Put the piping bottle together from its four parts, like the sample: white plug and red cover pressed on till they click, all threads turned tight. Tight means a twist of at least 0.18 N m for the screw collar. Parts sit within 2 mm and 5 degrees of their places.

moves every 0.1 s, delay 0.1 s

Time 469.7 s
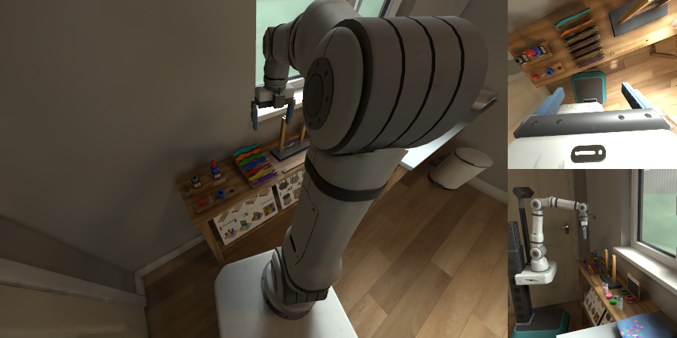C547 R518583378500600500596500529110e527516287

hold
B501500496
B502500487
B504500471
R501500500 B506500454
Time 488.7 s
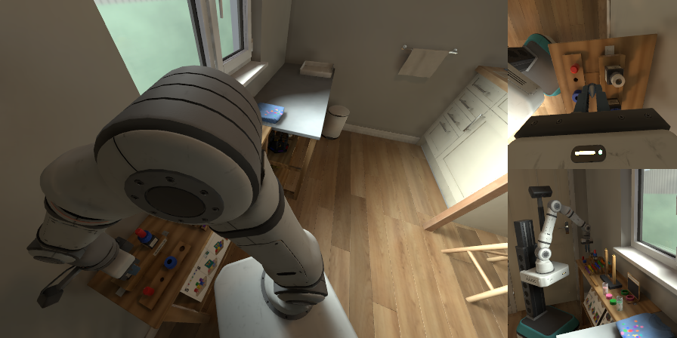C547 R416635280500600500407500536012e491522275

R471485505
R481497504
R490505502
hold
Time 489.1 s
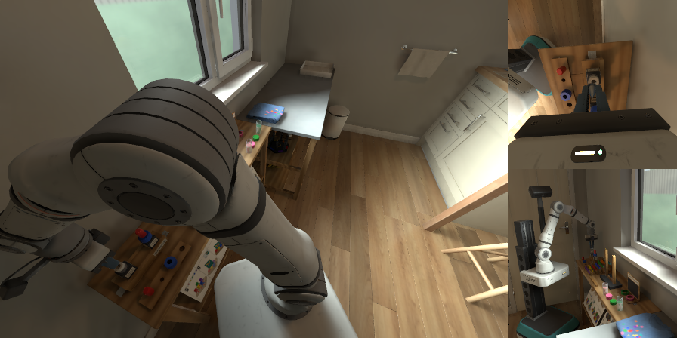C547 R405630281500600500407500536012e485525276

R499502500
hold
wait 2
R500505500
R500511500
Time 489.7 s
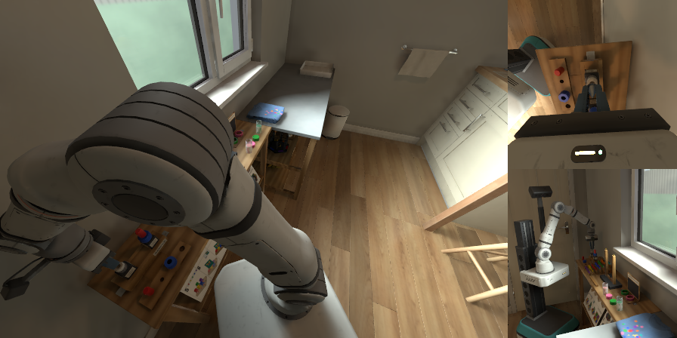C547 R405631281500600500407500536012e485525276

R500514500
R501512500
hold
R500502500
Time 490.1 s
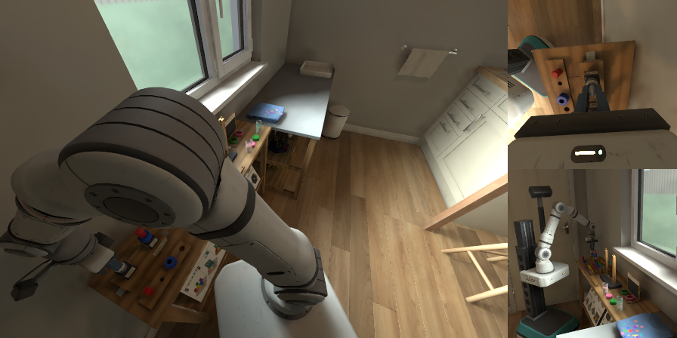C547 R405636281500600500407500536012e482526277

hold
hold
R500501500500500500524
hold
hold
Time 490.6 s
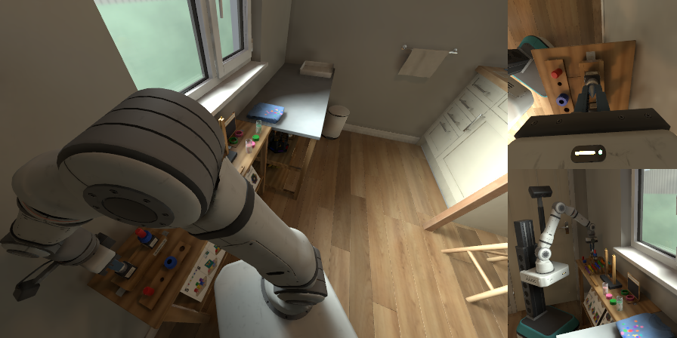C547 R405636282500600500407500536014e482526277

hold
hold
hold
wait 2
R500494500
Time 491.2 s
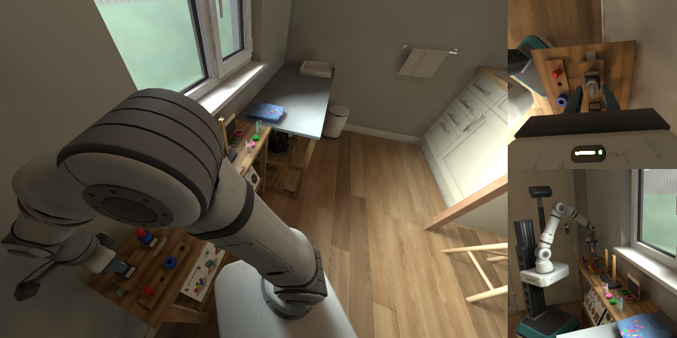C547 R405636282500600500407500536036e482526277

R500487500500500500512
R503477501
R508472502
R519477504
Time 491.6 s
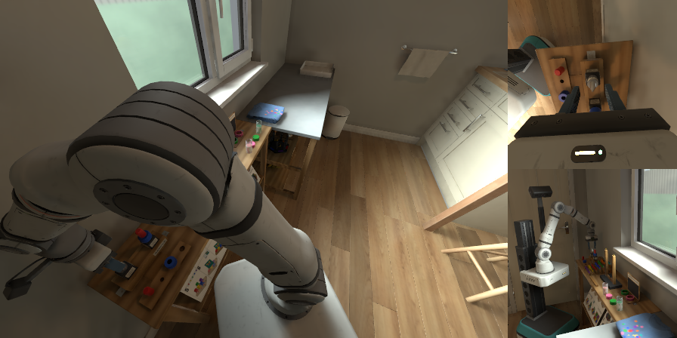C547 R406630282500600500407500536048e485525276

R530488507
R538505509
R542519510
R541531510
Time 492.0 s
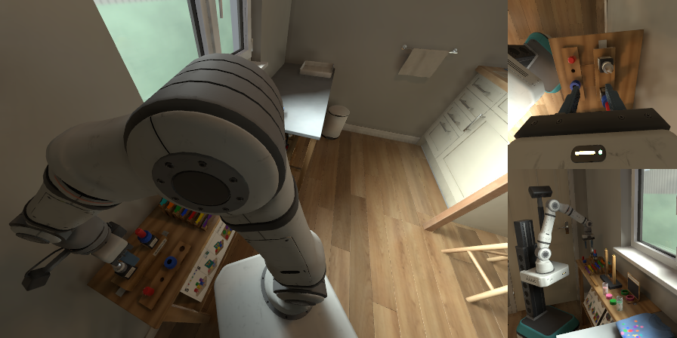C547 R421629285500600500407500536048e498520277

R536536509
R528538506
R520536505
R511528503
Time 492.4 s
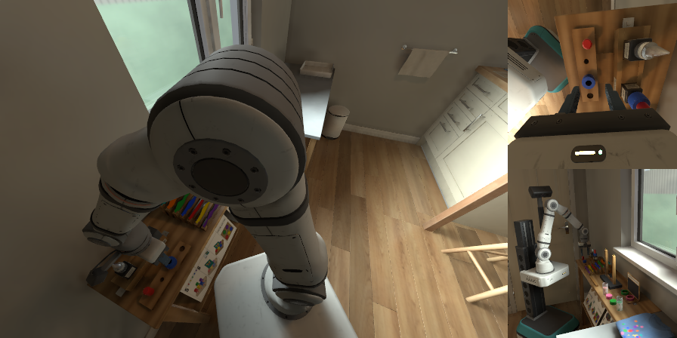C547 R432642288500600500407500536048e499519278

R505518501
R501508500
hold
hold
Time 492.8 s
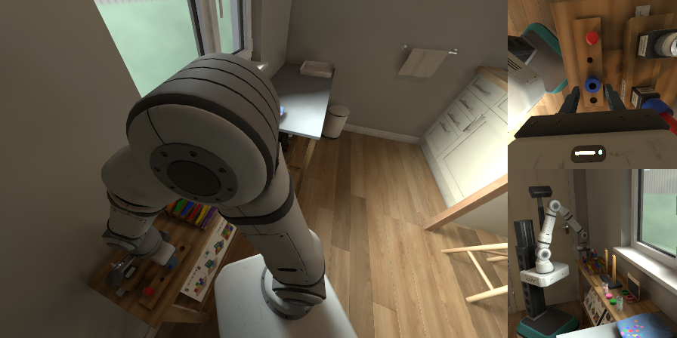C547 R434649288500600500407500536048e495521279

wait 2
R500503500
R500507499
R500513499
R500516500
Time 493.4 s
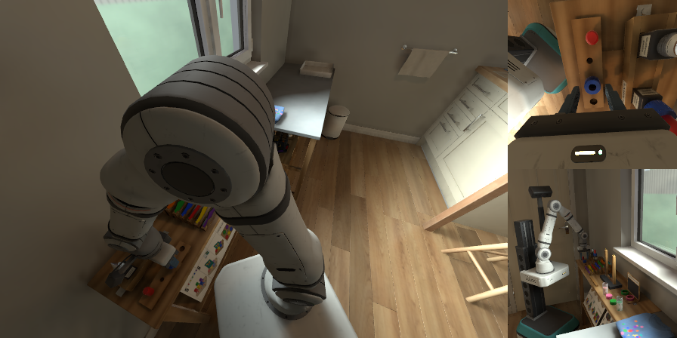C547 R434651288500600500407500536048e494521279

R500515500
R500510500
hold
hold
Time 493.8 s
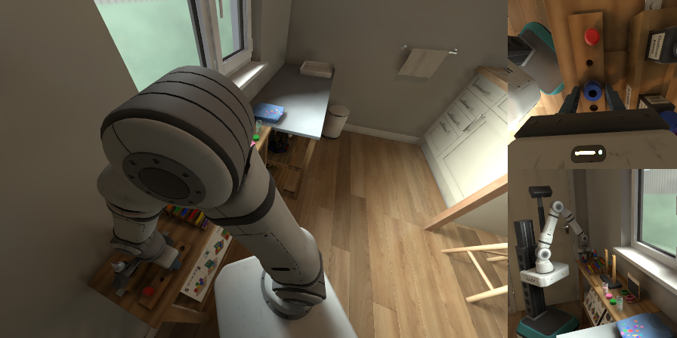C547 R435656288500600500407500536048e489523280

hold
R500500500500500500460
R500500500500500500460
R500500500500500500460
R500500500500500500460
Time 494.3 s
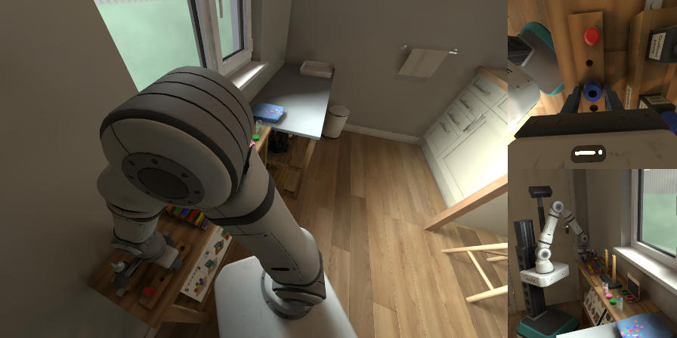C547 R434656288500600500407500536039e489523280

R500500500500500500465
hold
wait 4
R500495500
R499488500
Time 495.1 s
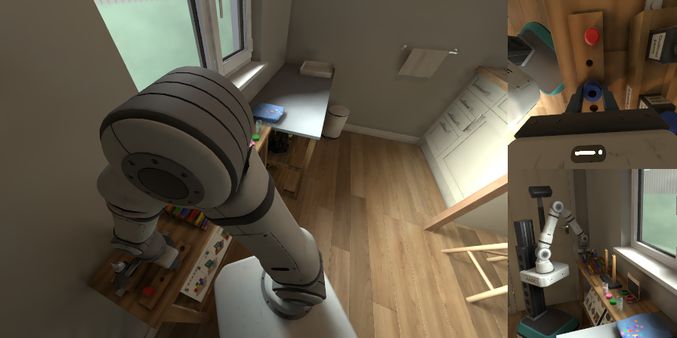C547 R435656288500600500407500536033e489523280

R497477499500495500500
R494469498500488500500
R488461497500480500500
R480458496500474500500
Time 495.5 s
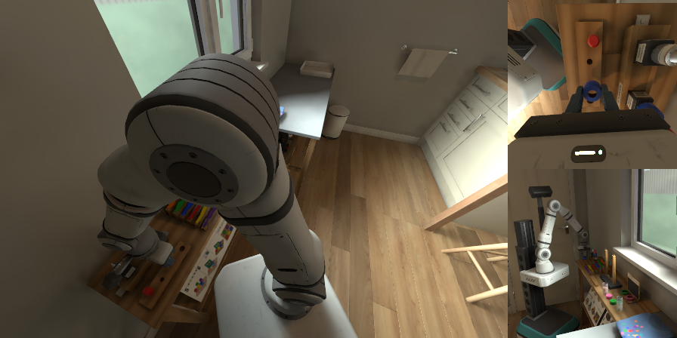C547 R433646288500600500403500525033e495521279

R473459494500471500500
R467462492500471500500
R463467491500471500500
R461473491500472500500
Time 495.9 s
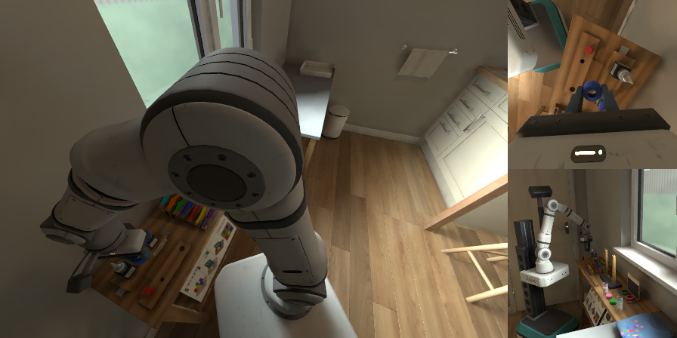C547 R419628285500600500402500479033e497520277

R463483491500475500500
R468493492500479500500
R479503495500487501500
R490508498500494501500
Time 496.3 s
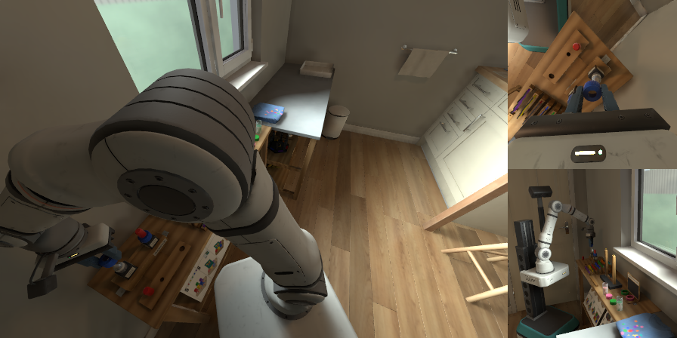C547 R407623282501600500412501452033e490523276

R497506499
R499502500500499500500
hold
hold
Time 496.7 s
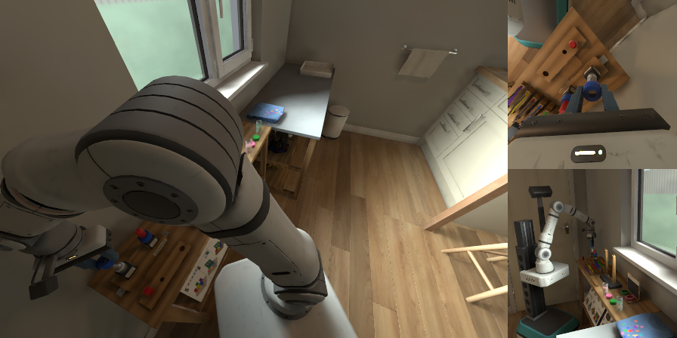C547 R405625281500600500414500449033e487524276

hold
R501507500
R501515500
R501520500
R500520500
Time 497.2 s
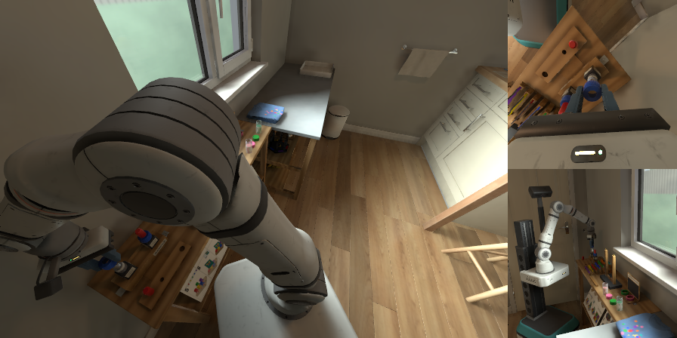C547 R405628281500600500414500449033e486524276

R501518500
R500517500
R500515500
R500513500
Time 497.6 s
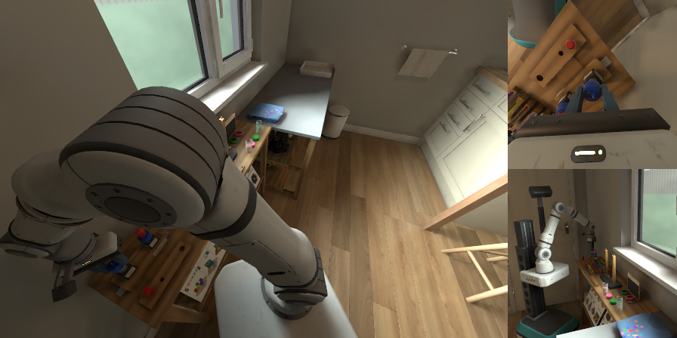C547 R405636281500600500414500449033e483526276

R501514499
hold
R500511500
R501502500
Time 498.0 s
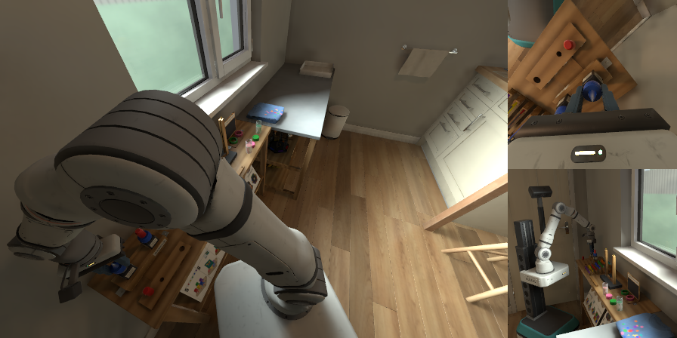C547 R405639281500600500414500449033e481527276

R501502500500503500500
R500502500500516500500
R500502500500531500500
R500502500500545500500
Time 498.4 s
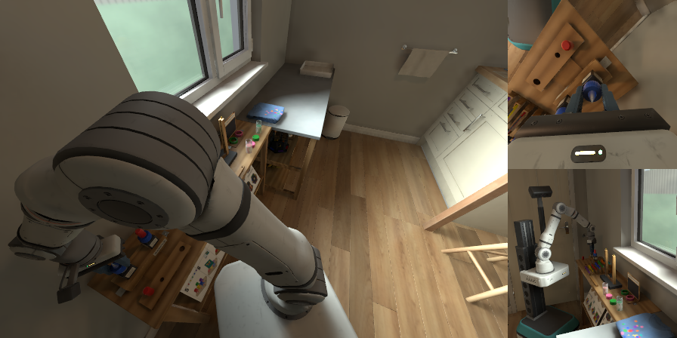C547 R405639281500600500410500457032e481527276

R500502500500553500500
R501502500500556500500
R501502500500557500500
R500502500500558500500
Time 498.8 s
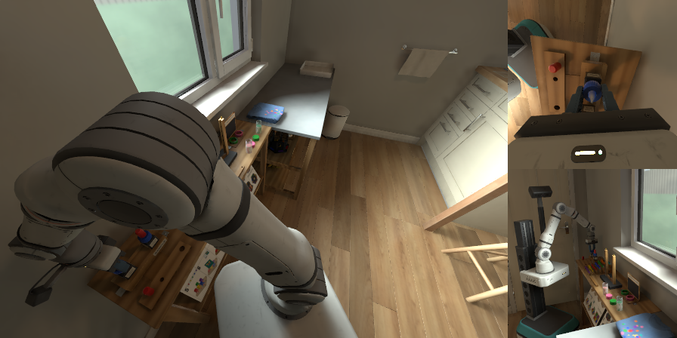C547 R405639281500600500403500525032e481527277

R500502500500558499500
R501502500500557499500
R501502500500557500500
R501502500500557500500
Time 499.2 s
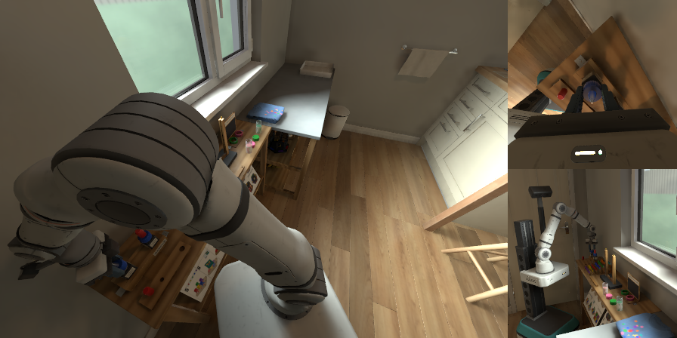C547 R405639281500600500461500592032e481527277

R501502500500557500500
R501501500500557499500
R501501500500558499500
R501501500499558500500
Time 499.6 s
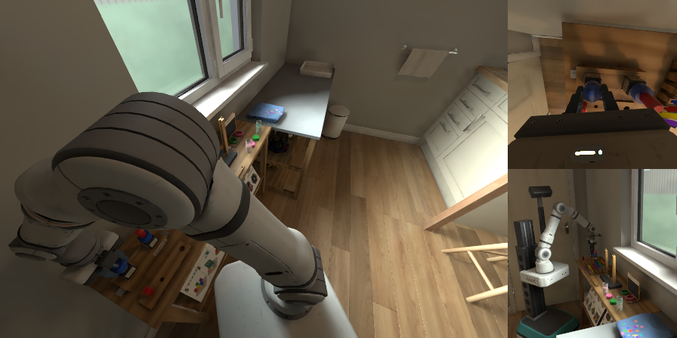C547 R405639281500600500530500595032e481527277

R501501500499557500500
R501501500499557499500
R501501500500557499500
R501501500500557500500
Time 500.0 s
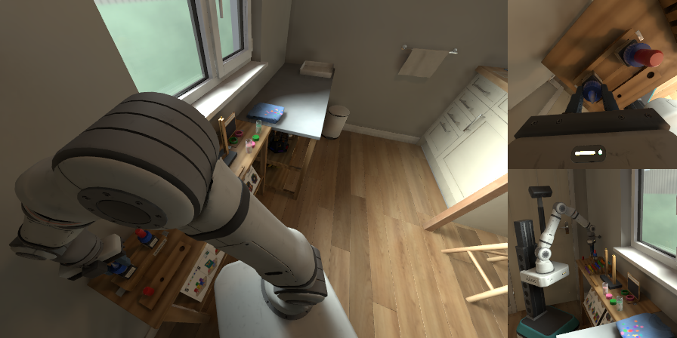C547 R405640281500600500590500544032e481527277

R501501500499557500500
R501501500499558500500
R501501499499556500500
R501501499500548500500
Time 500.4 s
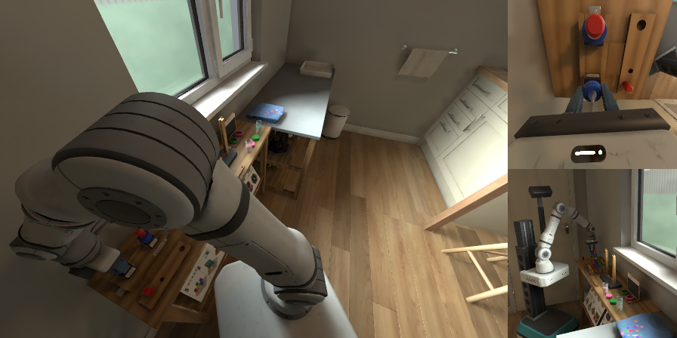C547 R405640281500600500594500465032e480527277

R501501499500537500500
R501501500499522500500
hold
hold
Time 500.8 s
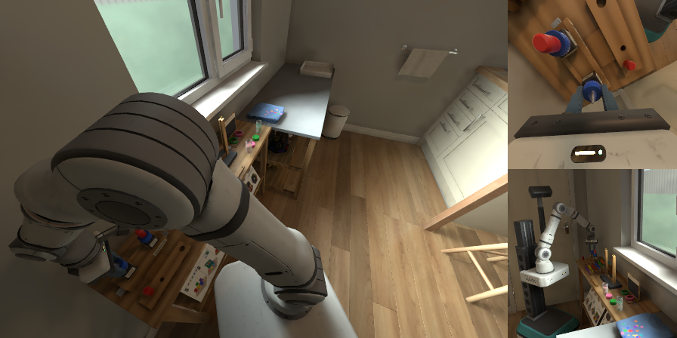C547 R405640281500600500563500423032e481527277

hold
R501501499500500500510
R501501499500500500508
hold
hold
